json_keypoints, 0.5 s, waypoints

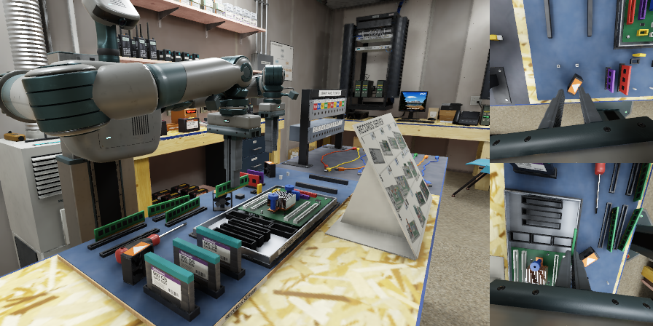R 538 38 105, -1 -1 -100, -100 -3 1, 3. L 404 406 116, 0 0 -100, 16 -99 0, 32. Camera 993 -475 325, -61 75 -24, 78 63 0
{"right": {"points": [539.9, 38.6, 225.0, 550.1, 38.2, 104.9, 526.6, 37.4, 105.2]}, "left": {"points": [404.5, 405.7, 236.1, 408.5, 380.0, 116.1, 400.0, 431.2, 116.1]}}

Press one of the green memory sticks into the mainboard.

{"right": {"points": [573.0, 131.1, 205.9, 583.2, 131.5, 86.0, 563.2, 130.5, 85.9]}, "left": {"points": [404.2, 405.1, 236.4, 408.3, 379.4, 116.4, 399.8, 430.6, 116.4]}}
